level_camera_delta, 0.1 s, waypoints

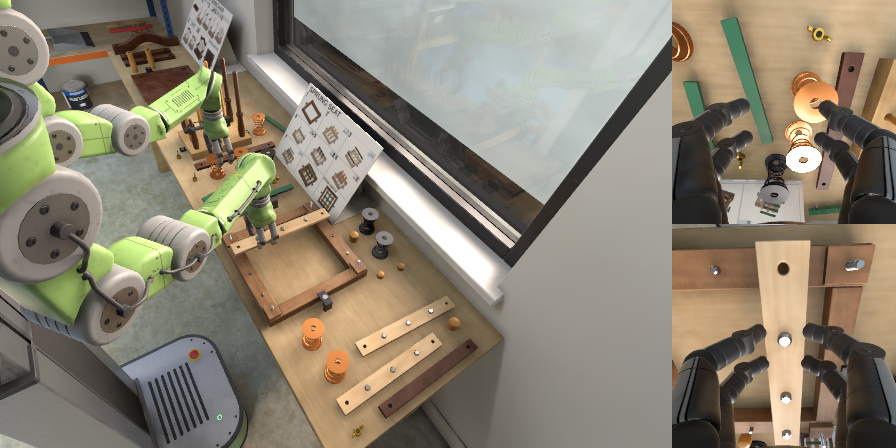R -137 836 667, 0 100 -1, -55 1 83, 33, tips 18 -24 146, 18 26 146, -18 25 146, -18 -24 146. L -315 798 976, 0 100 0, -55 0 83, 66, tips 18 41 147, 18 -41 147, -18 -41 147, -18 41 147. Base. Camera 911, 7 75 66, 100 -9 0

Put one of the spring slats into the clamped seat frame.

R492510506501500500485t500528487i500460481m500460481r500537481 L500499500500501500501t500500500i500501500m500501500r500499500 B500500500
